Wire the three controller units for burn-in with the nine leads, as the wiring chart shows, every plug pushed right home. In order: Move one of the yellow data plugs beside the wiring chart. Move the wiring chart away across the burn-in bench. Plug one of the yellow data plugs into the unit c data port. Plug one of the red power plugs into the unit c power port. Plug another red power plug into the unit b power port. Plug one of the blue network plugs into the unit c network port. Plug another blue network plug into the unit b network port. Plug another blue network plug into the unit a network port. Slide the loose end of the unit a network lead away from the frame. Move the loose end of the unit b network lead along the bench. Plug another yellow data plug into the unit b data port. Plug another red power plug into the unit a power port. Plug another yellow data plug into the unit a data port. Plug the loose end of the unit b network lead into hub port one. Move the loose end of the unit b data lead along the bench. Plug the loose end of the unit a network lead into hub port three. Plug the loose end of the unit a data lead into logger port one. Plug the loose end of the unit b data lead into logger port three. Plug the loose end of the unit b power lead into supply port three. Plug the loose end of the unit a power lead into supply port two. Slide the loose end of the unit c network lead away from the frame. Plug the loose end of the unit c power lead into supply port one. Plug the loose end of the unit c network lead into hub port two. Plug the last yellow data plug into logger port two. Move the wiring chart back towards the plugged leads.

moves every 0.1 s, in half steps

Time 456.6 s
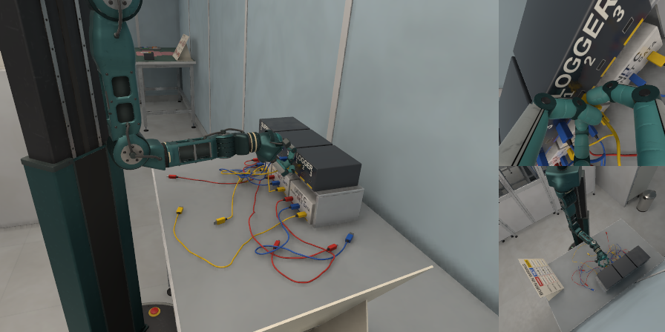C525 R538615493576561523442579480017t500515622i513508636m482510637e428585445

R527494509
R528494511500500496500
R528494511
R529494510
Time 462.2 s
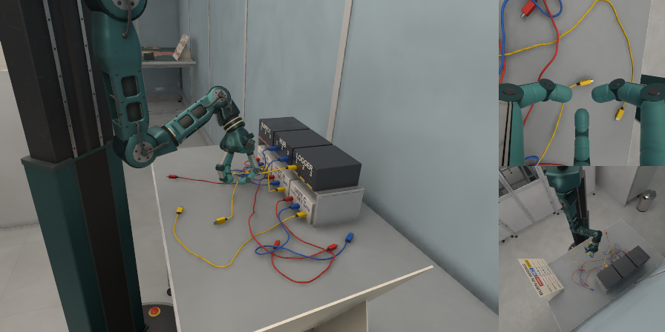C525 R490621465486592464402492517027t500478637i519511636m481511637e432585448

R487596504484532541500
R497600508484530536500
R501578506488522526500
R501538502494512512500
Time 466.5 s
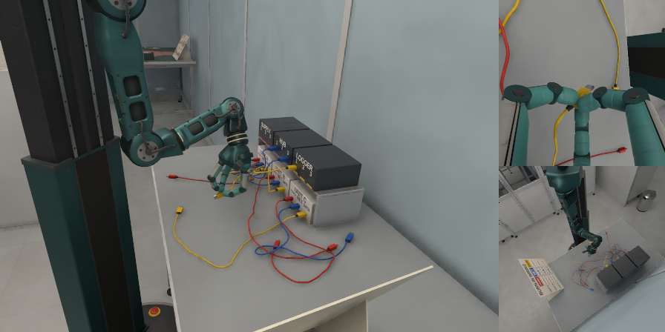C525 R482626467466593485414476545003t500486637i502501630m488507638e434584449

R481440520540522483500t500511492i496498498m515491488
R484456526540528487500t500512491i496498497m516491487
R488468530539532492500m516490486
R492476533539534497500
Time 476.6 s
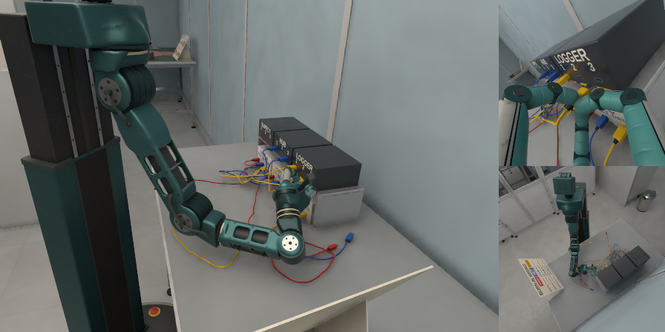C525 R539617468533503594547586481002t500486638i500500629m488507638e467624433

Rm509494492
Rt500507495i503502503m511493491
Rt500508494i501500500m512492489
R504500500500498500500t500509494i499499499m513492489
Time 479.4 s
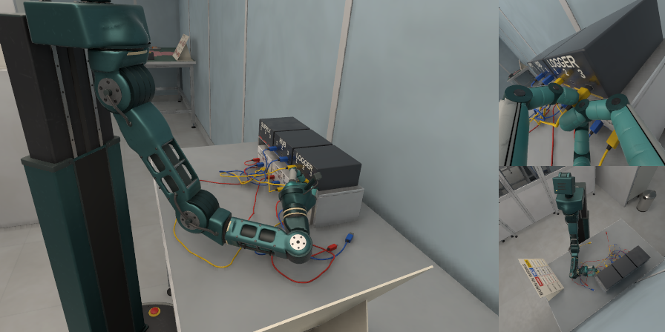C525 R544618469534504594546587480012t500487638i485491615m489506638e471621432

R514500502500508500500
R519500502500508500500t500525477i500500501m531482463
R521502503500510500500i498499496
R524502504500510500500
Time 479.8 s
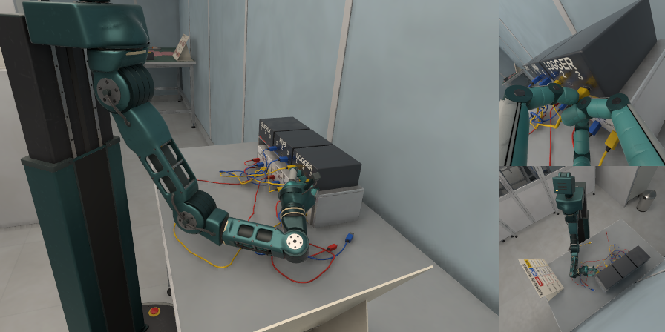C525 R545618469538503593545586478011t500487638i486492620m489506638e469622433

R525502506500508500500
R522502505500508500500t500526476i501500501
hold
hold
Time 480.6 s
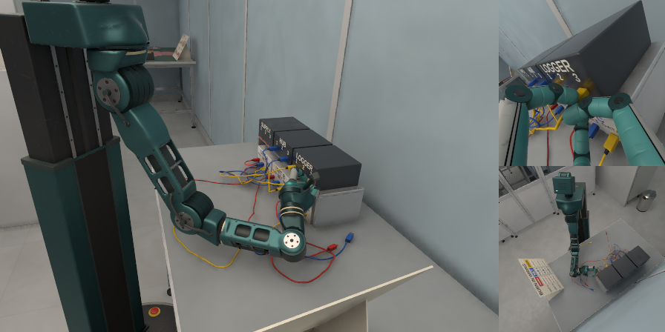C525 R545617469541503591545586477009t500487638i489494622m489506638e468623433

R505502502t500512492i511506509m515491489
R500502500t500508494i511506508m510494492
R496502500t500507495i510506507m509495494
R490502498t500505496i505503504m506497495
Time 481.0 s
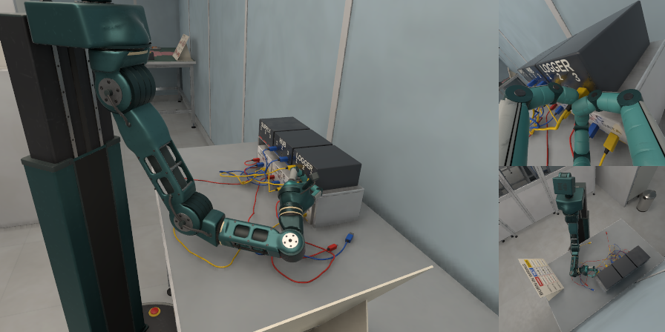C525 R545618469542503591544586476002t500486639i498499628m489506638e466624433

R484500494t500502499i499500501m502499499
R479500493t500499500i497498498m500500499
R478500486i497498498m499500500
R482500482t500498499i499499498m498501499
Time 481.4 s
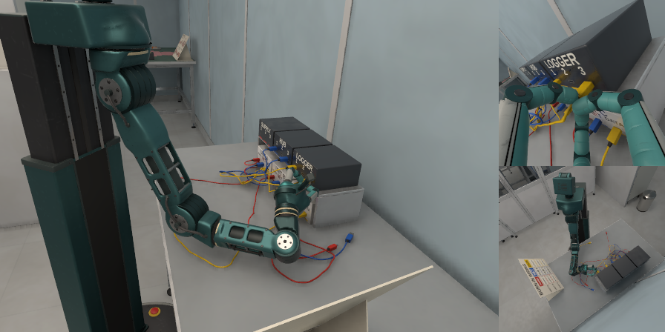C525 R542618468542503591544586476004t500486639i497498628m488507639e463625433

R489500481t500495499i512507504m495503499
R489500483t500490498i519511506m492505498
R494500487t500493499i519511508m494504499
Ri513508505m496502499
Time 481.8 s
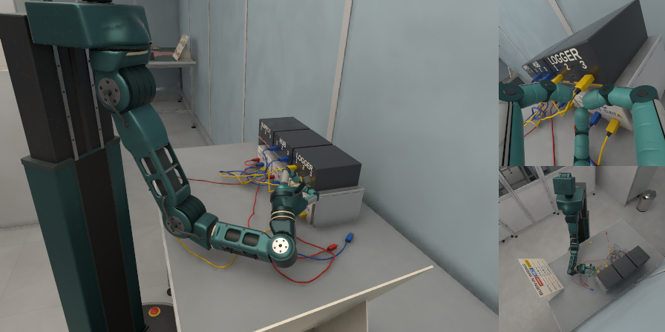C525 R540618464542503591544586476021t500477637i512507633m482510637e462626432

Ri507504503
Rt500501500
R498498496t500504499i500500501m502499499
R492494479t500506498i497498499m504498498
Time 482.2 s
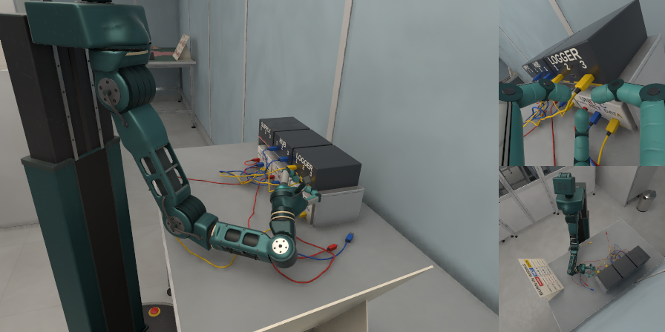C525 R540618464542503591544586476027t500478637i518511636m481511637e462626432

R484490459t500503500i499499501m502499500
R479484448t500503498i497498498m504498498
R477478447t500505497i492496495m508495495
R472472451t500499501i500500501m500500501
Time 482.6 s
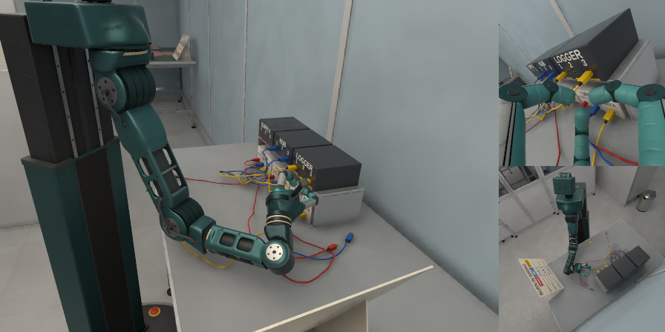C525 R536615454542503591544586476017t500483635i515508634m486508634e461625429

R472468456
R481478474
hold
hold
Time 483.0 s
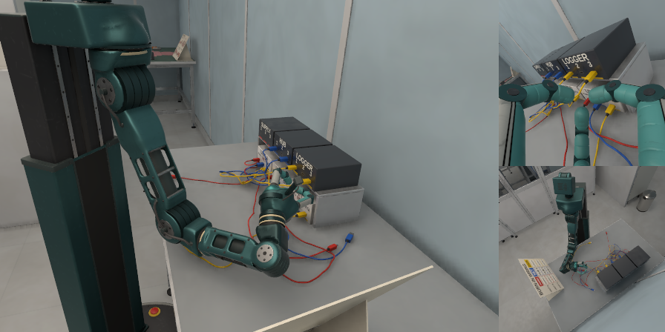C525 R532610448542503590544586476021t500481637i516509636m484509636e459626427

hold
R500500500
hold
R499494498
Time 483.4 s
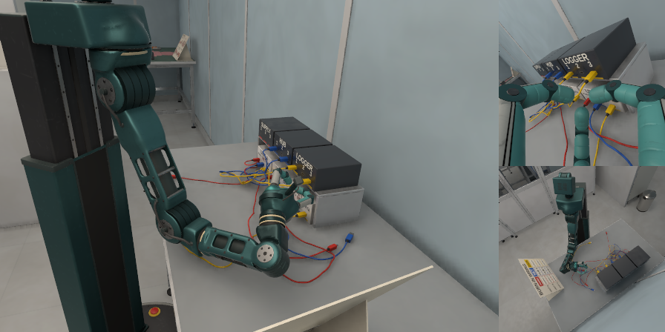C525 R532610448542503591544586476021t500481637i516509637m484509637e459626427

R500484500e500484500
R500472500e500470500
R500462500e500458500
R500454500e500456500
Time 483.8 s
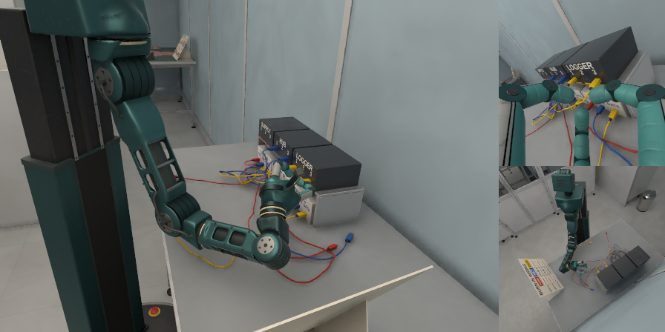C525 R532603448542503591544586476021t500481637i516509637m484509637e459620427

R500444500e500454500
R500446500e500456500
R500452500e500458500
R500460500e500458500
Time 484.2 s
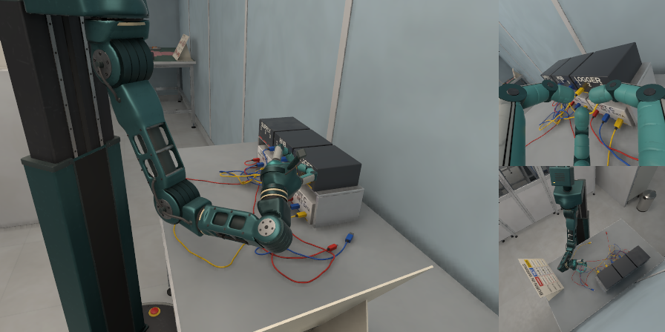C525 R532593448542503591544586476021t500481637i516509637m484509637e459611427

R500460500e500458500
R500460500e500458500
R500458500e500458500
R500456500e500458500
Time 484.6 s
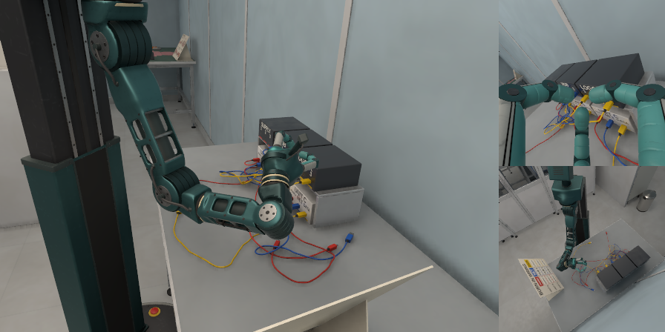C525 R532584448542503591544586476021t500481637i516509637m484509637e459602427

R500458500e500458500
R500460500e500458500
R500458500e500458500
R500458500e500458500
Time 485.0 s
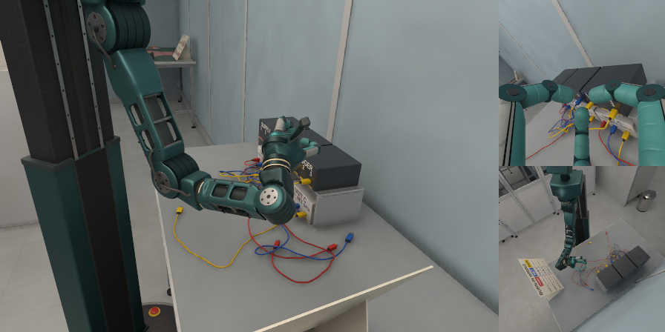C525 R532575448542503591544586476021t500481637i516509637m484509637e459594427

R500458500e500458500
R500460500e500458500
R500460500e500458500
R500458500e500458500
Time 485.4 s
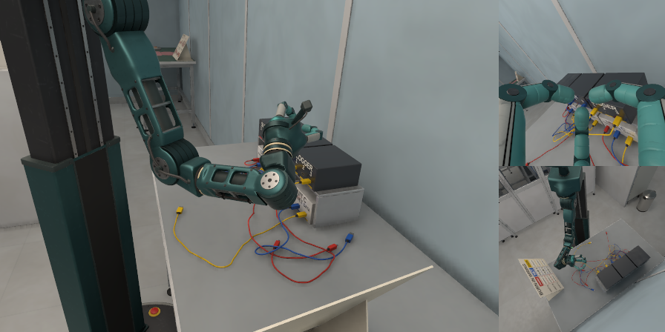C525 R532567448542503591544586476021t500481637i516509637m484509637e459585427

R500462500e500458500
R500472500e500460500
R500484500e500474500
hold
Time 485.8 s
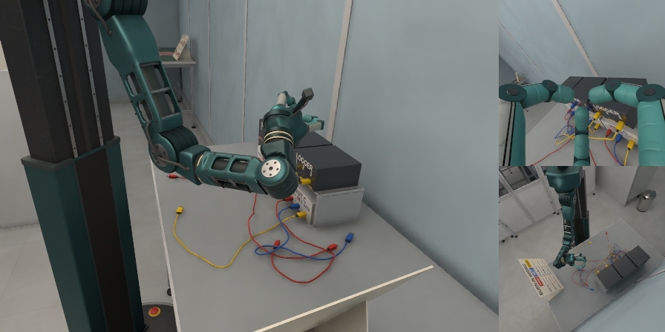C525 R532562448542503591544586476021t500481637i516509637m484509637e459577427

hold
hold
hold
B500500501
B504500509
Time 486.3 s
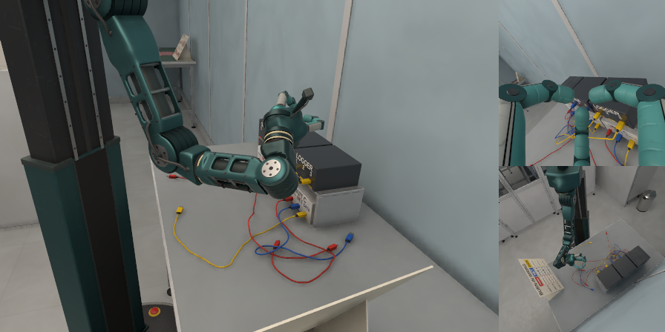C525 R532562448542503591544586476021t500481637i516509637m484509637e459577427

B513500524
R504502503 B522501542
R508504503 B529501554
B533502560
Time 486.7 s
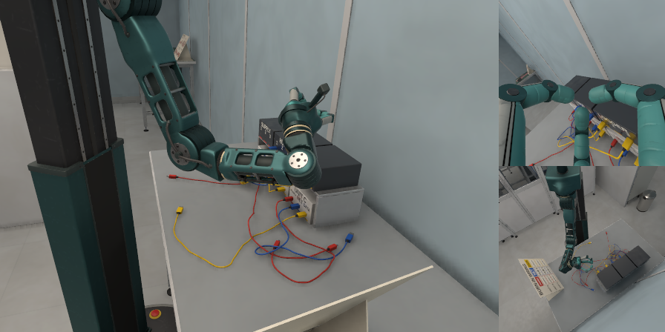C525 R540562462530503595547586482021t500481637i516509637m484509637e469577430

B534502561
B531501557
B525501546
B516500532
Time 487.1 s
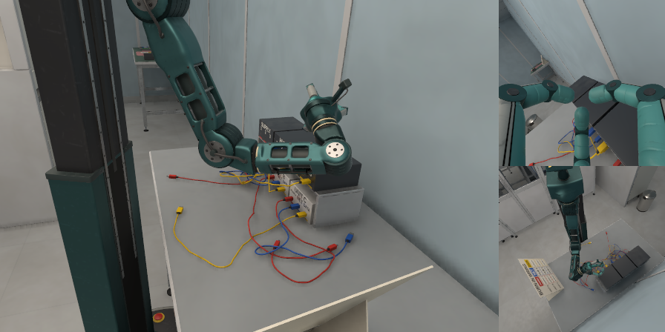C525 R550562478514503599549587490021t500481637i516509637m484509637e485577436

hold
R495498497
hold
hold
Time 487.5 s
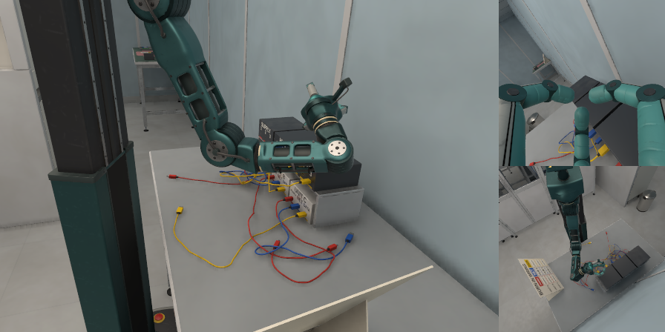C525 R549562479514503599549586490021t500481637i516509637m484509637e487577437

R502500500
hold
hold
hold
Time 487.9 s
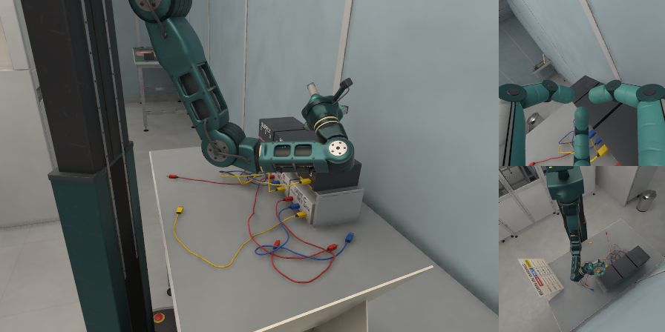C525 R550562479513503599549586490021t500481637i516509637m484509637e487577437

hold
R526518468492520487500
R555538437484538474500
R567550417477544467500
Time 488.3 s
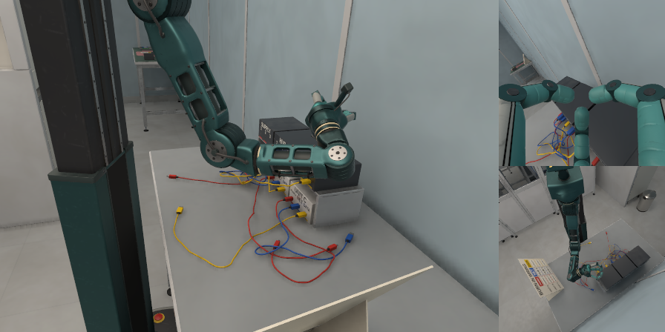C525 R557567471531508595556579476021t500481637i516509637m484509637e487577435

R562552412473544466500
R551558409467540467500
R541564411463536467500
R531574412457532470500
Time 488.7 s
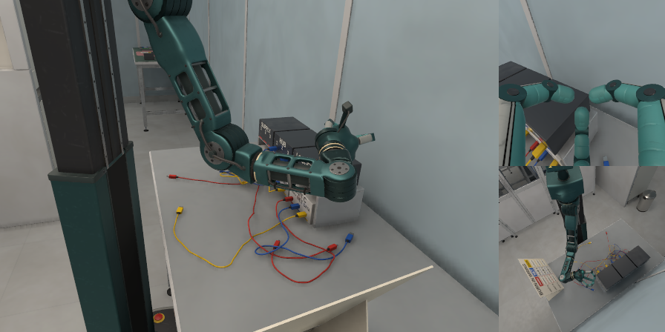C525 R568580452558517580562554443021t500481637i516509637m484509637e488575428

R522582416451526473500
R511592426446518478500
R501598437443510482500
R489606453440500489500
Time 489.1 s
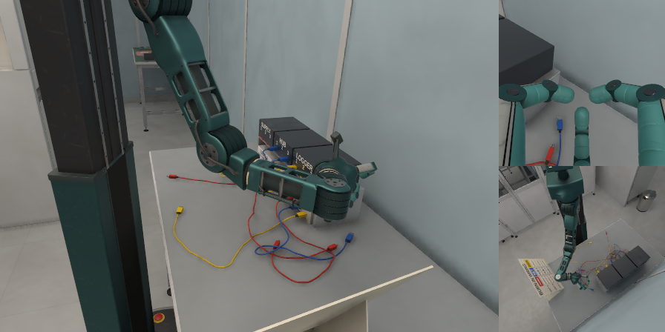C525 R570600437570534563561518423021t500481637i516509637m484509637e486574424

R479610467439492495500
R471610480440486503500
R466608491441480509500
R463602497443476513500
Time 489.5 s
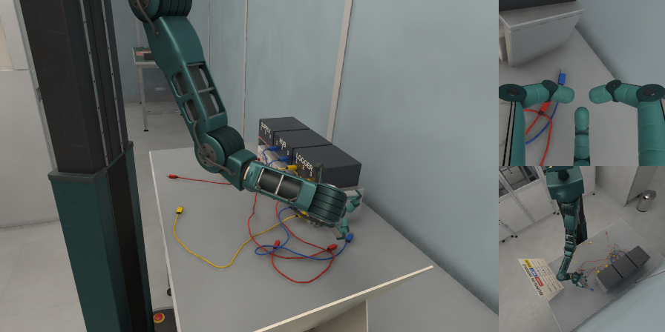C525 R564624433563559551570487430021t500481637i516509637m484509637e485575425

R462596500445474512500
R462588502446474514500
R462576502447476514500
R476544502465484509500
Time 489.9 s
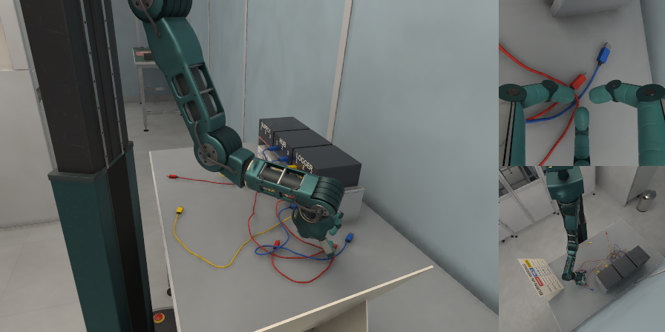C525 R556642432549579536582471451021t500481637i516509637m484509637e484577431

hold
hold
R500500498
hold
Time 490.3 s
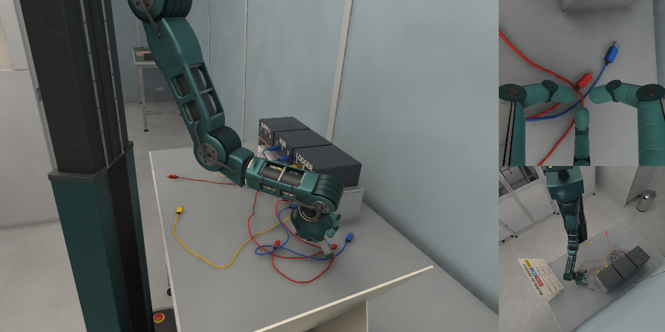C525 R555642432548581534583470453021t500481637i516509637m484509637e484578432

hold
R511506508500498500500
R525512517
R532514522500496500500
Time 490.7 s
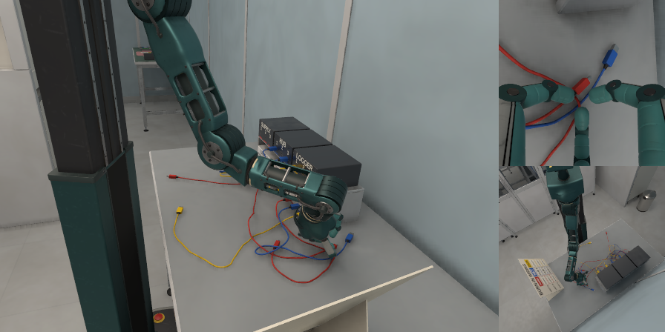C525 R558644435548581535584470454021t500481637i516509637m484509637e486577432

R531512520500496500500
R525514517500496500500
R518516511
R509518507
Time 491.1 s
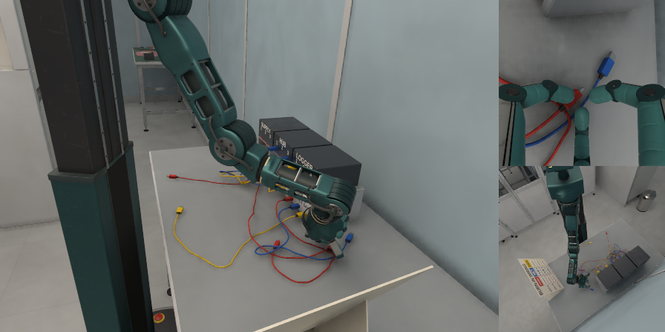C525 R563647438547581536585470456021t500481637i516509637m484509637e492574431

R503518504
R500516502
R500512500
R500508500
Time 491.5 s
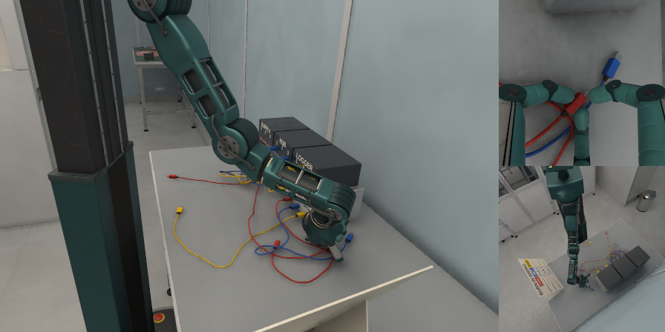C525 R563650438547581536585470456021t500481637i516509637m484509636e494572431

R500504500
hold
Rt500503500i497499500m502499501
Rt500505500i496497500m504498501
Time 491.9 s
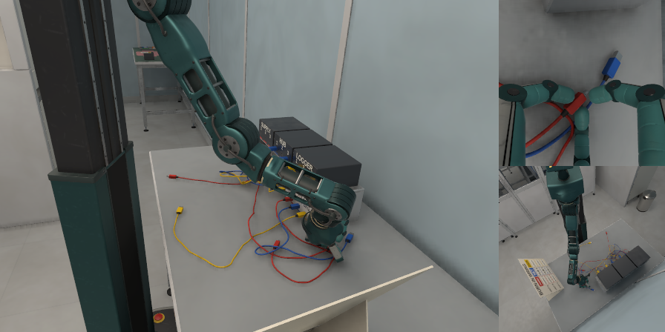C525 R563650438547581535585470456019t500482637i515509637m485509636e494572431

hold
Rt500505500i495497500m504498500
Rt500500499i495497500m500500499
Rt500499499m500500499
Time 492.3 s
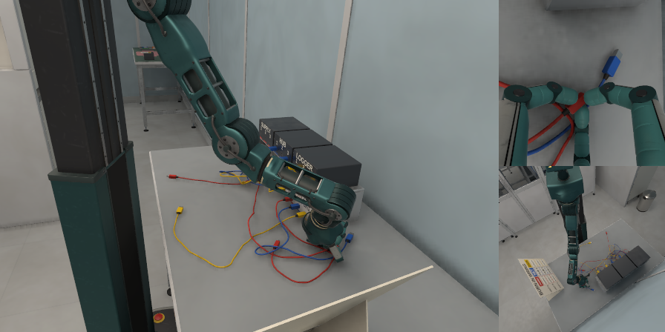C525 R563650437547581535585470456011t500485637i510506637m486508637e494572431

Ri495497499
Ri499500500
Rt500504498i496497496m505497497
hold
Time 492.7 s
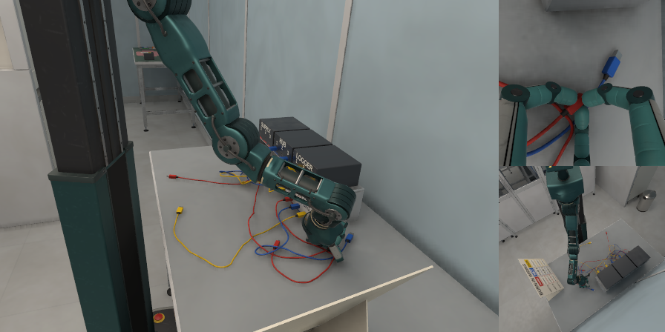C525 R563650437547581535585470456010t500485636i507504635m486508636e494572431

Ri496498497
Rm505497497
Rt500504498i498499499m506497497
Rt500505497i497498498m507496496
Ri496498498
R499502506t500506497i496498498m508495495
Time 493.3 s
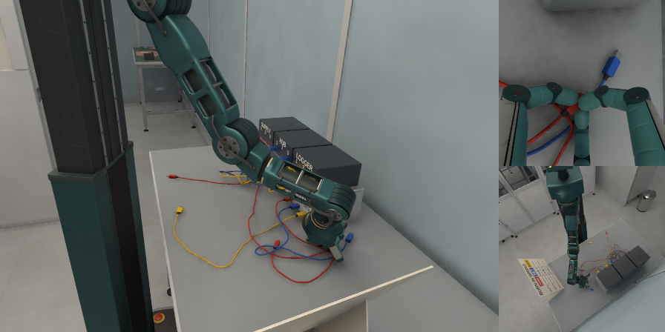C525 R563650437547581535585470456007t500486636i504502633m486508636e494572431

R500496514t500507496i496498498m509495494
R500492524i496498498m510494494
R500498528t500508495i496497497m511493493
R502506524
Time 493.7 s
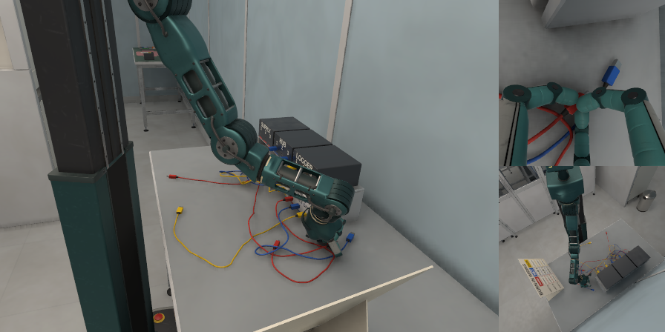C525 R563649442547581535585470456005t500486637i502501631m486508637e493573433

R502508516t500505496i501500500m508495494
Rt500500498i509505503m503499497
Rt500496499i514508505m499501499
Rt500495500i513508505m498501500
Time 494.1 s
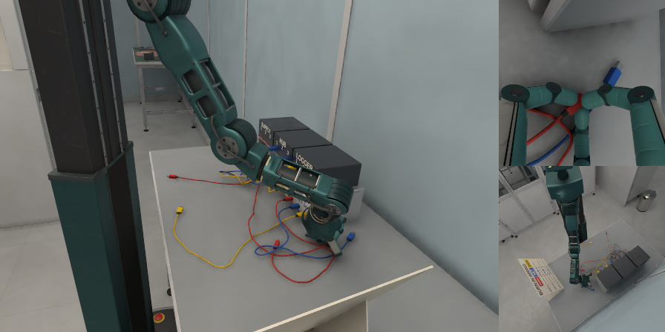C525 R564650443547581535585470456013t500484635i510506634m485508636e493573434

Rt500495501
Rt500498501m498501501
hold
R498504500t500501500
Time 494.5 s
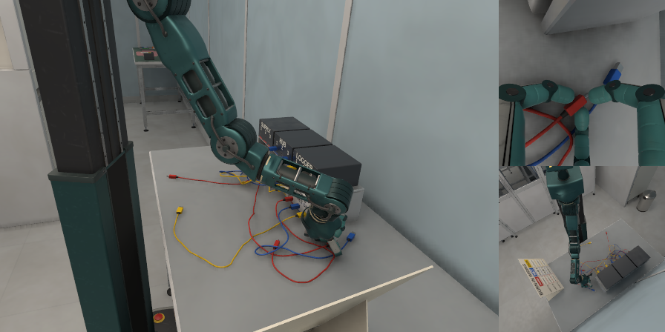C525 R564650443547581535585470456020t500481637i516509636m484509636e493574434

R493504497
R487504494
Rm499501501
Rm499501502
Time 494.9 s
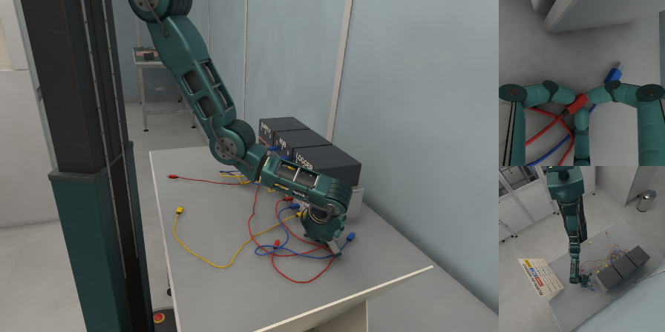C525 R563650443547581536585469457020t500482636i516509636m485509636e492574434

R489504496
Rt500505500i496498500m504498501
hold
Rt500505500i496498500m505497500
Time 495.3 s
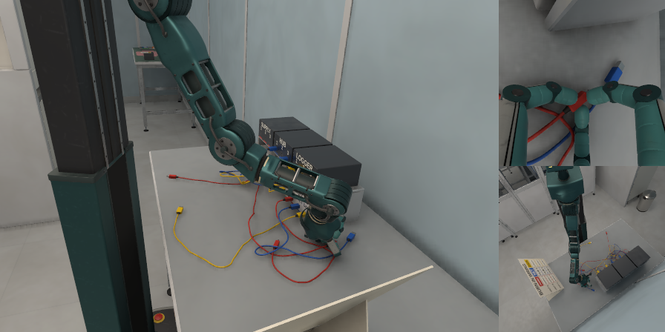C525 R563650442547581536585469457014t500485637i513507636m486508638e492574433

Rt500499500i496497500m501499499
R492506501i496498500
Ri496497500
Ri496497500
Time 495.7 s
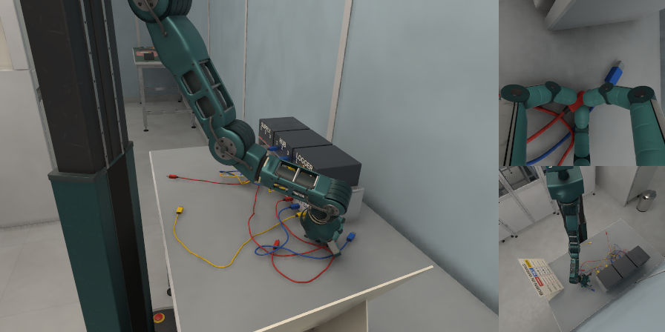C525 R563650442547581536585469457011t500484637i509505637m486508637e492574433

Ri496497500
Ri496497500
Rt500501500i499500499
Rt500504498i495497496m506497496
hold
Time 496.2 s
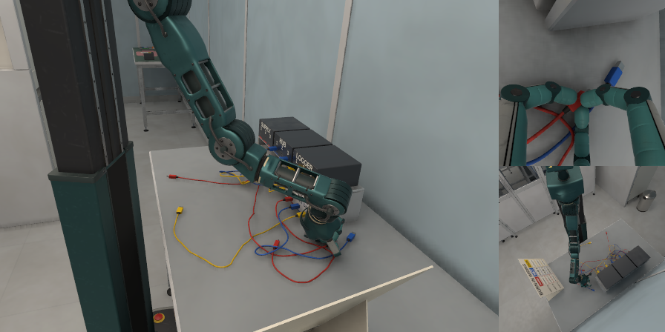C525 R563650442547581536585469456008t500485636i506503636m486508637e492574433

Rt500504498
Ri497498498m507496496
Rt500505497i497498498
Ri496498498m508495495
Rt500506496i496498497m509495494
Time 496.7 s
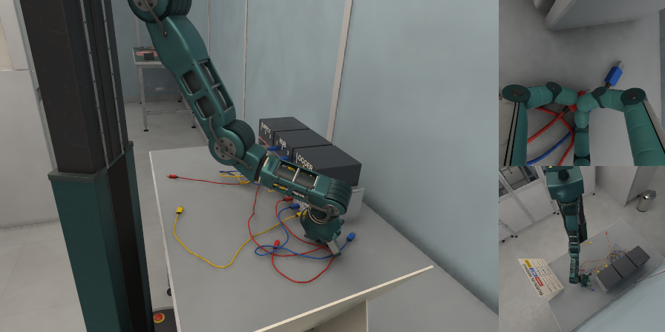C525 R563650442547581536585469456005t500485637i502501633m487508637e492574433

R493502505t500507496i496498498m510494494
R496494511i496498497m511494492
R495494519t500508495i496498498m512493492
R495502523t500509494i496498497m513493491
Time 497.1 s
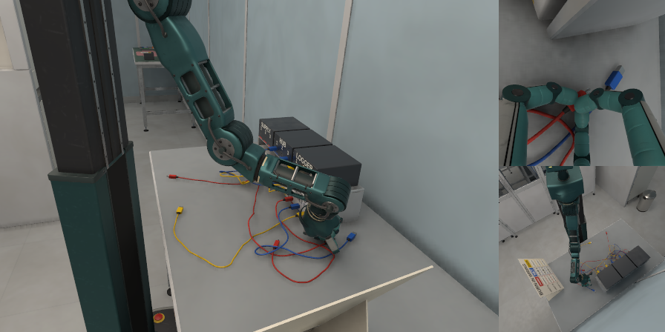C525 R562649444547581536585470456004t500485637i499499631m487508637e491575435

R495506519t500508495i498499499m511494492
R498504510t500503497i506503502m506497495
Rt500498499i514508505m500500498
Rt500496500i517510506m497502499
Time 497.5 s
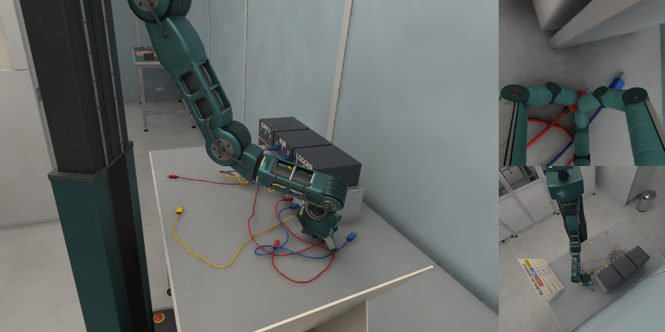C525 R561650446547581536585471456008t500484636i506503634m487508637e490576436

Rt500496500
Ri507504502m497502500
Rt500499500
hold
R497500496
